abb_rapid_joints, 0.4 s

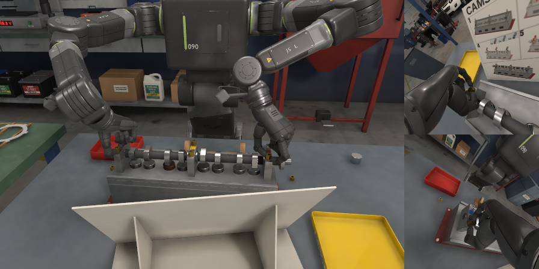R joints 92 24 -106 59 125 -103 -134, 473 -184 160, 0 0 -100, -98 20 0, 8, tips 18 30 106, 18 61 108, 7 45 63, -10 42 56, -22 42 51. L joints 104 35 -119 111 62 -88 129, 470 207 160, 0 0 -100, -66 -75 0, 8, tips 18 -30 106, 20 -61 108, 6 -45 63, -10 -43 56, -22 -42 51. Torso joints 342. Base. Camera 1078 128 582, -86 -13 -50, -13 99 -2
T_ROB_R: MoveAbsJ [91.8,24.0,-106.5,59.5,125.2,-103.1,-134.2], vmax, fine, tool0;
T_ROB_R: g_MoveTo 8.1;
T_ROB_R: Set_thumb [17.7,29.8,106.3];
T_ROB_R: Set_index [17.9,61.0,107.8];
T_ROB_R: Set_middle [6.8,44.8,62.7];
T_ROB_R: Set_ring [-9.7,42.5,55.7];
T_ROB_R: Set_little [-21.9,41.9,50.5];
T_ROB_L: MoveAbsJ [104.1,35.3,-119.2,111.4,62.0,-87.8,128.7], vmax, fine, tool0;
T_ROB_L: g_MoveTo 7.9;
T_ROB_L: Set_thumb [18.0,-29.8,106.5];
T_ROB_L: Set_index [20.0,-60.5,108.3];
T_ROB_L: Set_middle [6.5,-44.8,62.9];
T_ROB_L: Set_ring [-10.0,-42.5,55.8];
T_ROB_L: Set_little [-22.0,-41.9,50.9];
Set_torso [341.7];
Set_base [0.0,0.0,0.0];

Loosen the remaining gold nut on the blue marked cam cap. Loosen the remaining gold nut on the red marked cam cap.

T_ROB_R: MoveAbsJ [92.0,40.1,-105.1,74.5,133.0,-74.6,-92.2], vmax, fine, tool0;
T_ROB_R: g_MoveTo 9.6;
T_ROB_R: Set_thumb [17.7,29.9,106.3];
T_ROB_R: Set_index [17.1,64.1,107.2];
T_ROB_R: Set_middle [6.8,42.8,69.8];
T_ROB_R: Set_ring [-9.7,40.5,61.7];
T_ROB_R: Set_little [-20.9,39.9,55.5];
T_ROB_L: MoveAbsJ [108.9,50.9,-126.2,117.8,50.0,-52.2,81.2], vmax, fine, tool0;
T_ROB_L: g_MoveTo 9.4;
T_ROB_L: Set_thumb [17.7,-29.4,106.4];
T_ROB_L: Set_index [18.0,-64.5,108.3];
T_ROB_L: Set_middle [6.5,-42.8,69.8];
T_ROB_L: Set_ring [-10.0,-41.5,59.8];
T_ROB_L: Set_little [-22.0,-40.9,53.9];
Set_torso [343.2];
Set_base [0.0,-0.1,0.0];
